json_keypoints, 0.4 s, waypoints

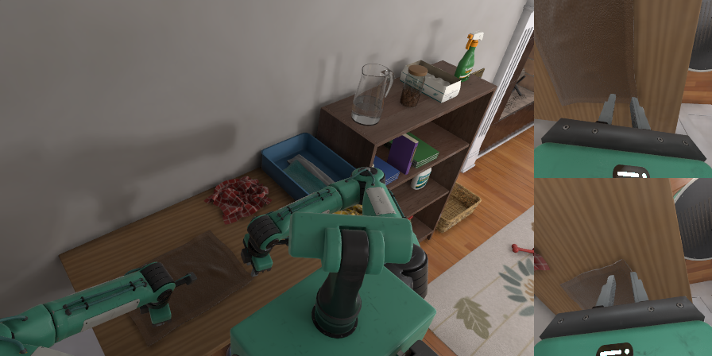R 457 -134 81, 22 -1 -97, -94 28 -22, 28. L 480 169 88, 21 -1 -98, -94 29 -20, 28. Base. Camera -177 371 1158, 57 -49 -66, -62 -78 4
{"right": {"points": [430.6, -133.1, 198.4, 479.9, -140.3, 86.7, 434.8, -127.0, 76.3]}, "left": {"points": [454.9, 170.2, 205.4, 457.9, 175.8, 83.3, 502.5, 162.0, 93.0]}, "base": [0.0, 0.0, 0.000]}

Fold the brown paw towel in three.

{"right": {"points": [453.0, -137.6, 203.5, 483.0, -155.6, 86.2, 448.7, -122.0, 82.2]}, "left": {"points": [562.4, 76.9, 214.3, 557.0, 91.7, 93.0, 590.7, 58.3, 96.8]}}
